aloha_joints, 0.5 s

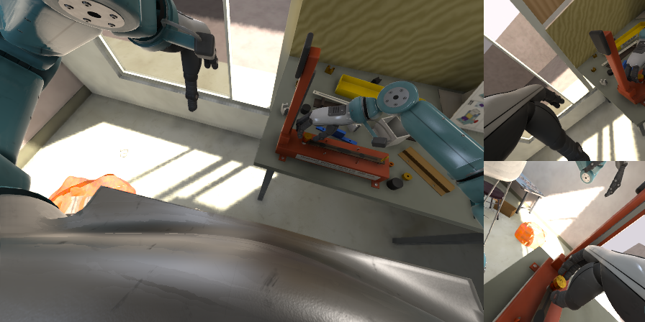R joints 54 39 -58 88 95 -61 -56, 477 -115 884, 1 15 -99, 5 99 16, 33, tips 15 23 124, 24 71 125, 6 71 126. L joints 81 42 -53 142 63 -115 81, 387 157 1107, 0 0 -100, -100 0 0, 96, tips 15 12 123, 21 -106 124, 4 -106 125. Torso joints 327. Base. Camera 120 14 1361, 42 10 -90, 24 -97 0
[1.408, 0.728, -0.934, 2.474, 1.092, -2.010, 1.419, 1.00, 0.015, 0.012, 0.123, 0.021, -0.106, 0.124, 0.004, -0.106, 0.125, 0.949, 0.673, -1.016, 1.540, 1.657, -1.073, -0.978, 0.34, 0.015, 0.023, 0.124, 0.024, 0.071, 0.125, 0.006, 0.071, 0.126, 0.327, 0.000, 0.000, 0.000]

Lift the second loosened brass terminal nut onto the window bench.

[1.410, 0.727, -0.932, 2.473, 1.094, -2.012, 1.418, 1.00, 0.015, 0.012, 0.123, 0.021, -0.106, 0.124, 0.004, -0.106, 0.125, 0.688, 0.699, -0.908, 2.003, 0.597, -1.038, 0.424, 0.34, 0.015, 0.023, 0.124, 0.024, 0.071, 0.125, 0.006, 0.071, 0.126, 0.327, 0.000, 0.000, 0.000]
